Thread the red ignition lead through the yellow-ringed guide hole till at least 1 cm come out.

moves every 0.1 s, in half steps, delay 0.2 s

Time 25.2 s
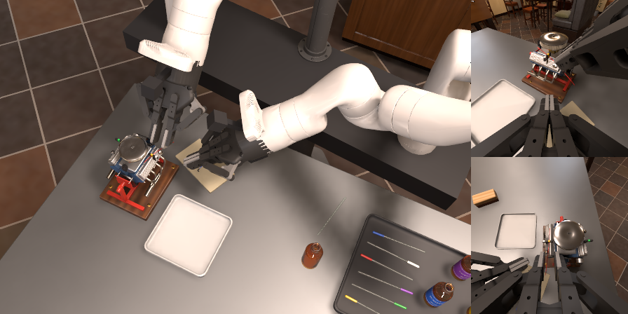C560 R472685365473579445411500545015e498570469 L485696360417555492490500600000e599617314

R512460520 L531462503502500488540e547410559
R513458522 L536462504502500486540e556402576
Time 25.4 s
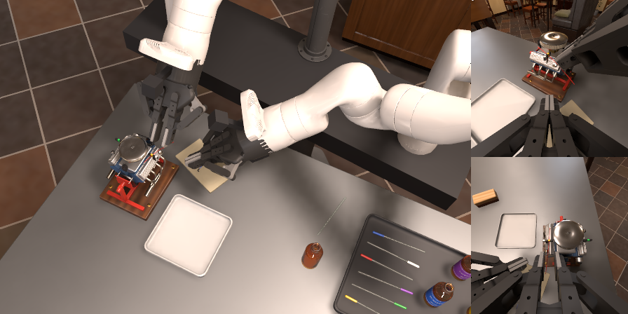C560 R472682367473579445411501545015e495569473 L487694360418556492490500600000e602610318

R510458522 L534462503502500486540
R507468516 L526472504501502490540
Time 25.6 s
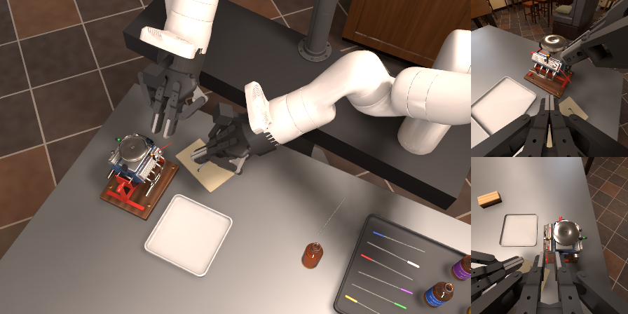C560 R474678369473579445411501545015e491568478 L491690360421560492490500599000e608600326

R505482510 L514482499500500494540
R503488505 L511488499501500496535
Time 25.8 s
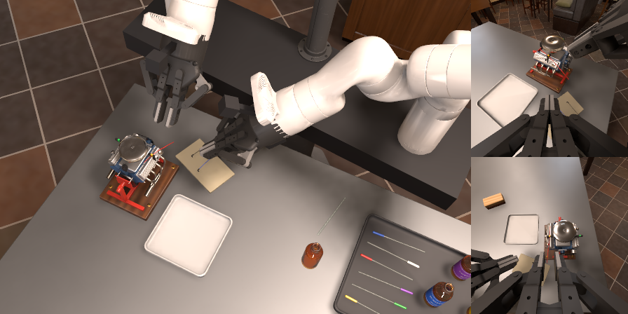C560 R475673372473579445411501545015e487567481 L495685361424564492490500600017e613591335

R502488507 L510490501501500496500
R503486505 L510490498501500496500
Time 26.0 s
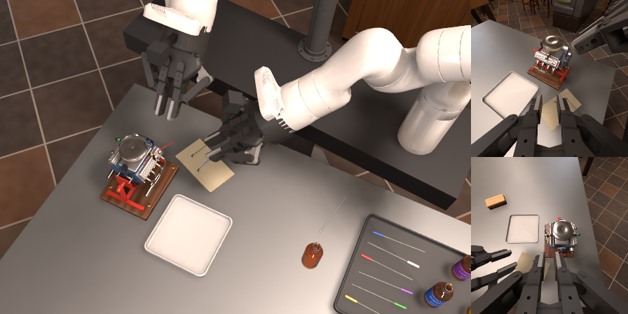C560 R475671372473579445411501545028e485566482 L496684361425565493490500600045e615587340

R503488505 L509490502501502496500
R505488507 L513492503500500494500e509464560
